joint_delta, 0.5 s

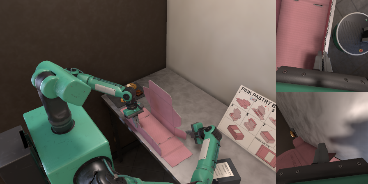R joints 52 14 -54 58 95 -64 30, 701 30 34, -2 80 -60, -17 -60 -78, 0. L joints 61 62 -82 114 84 -65 -42, 484 246 55, -1 -34 -94, -100 1 1, 3. Torso joints 657. Base. Camera -16 -638 1083, 41 68 -61, 83 -55 -7

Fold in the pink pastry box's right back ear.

R505492486499471507427501 L494494494493494500506497 B500500500
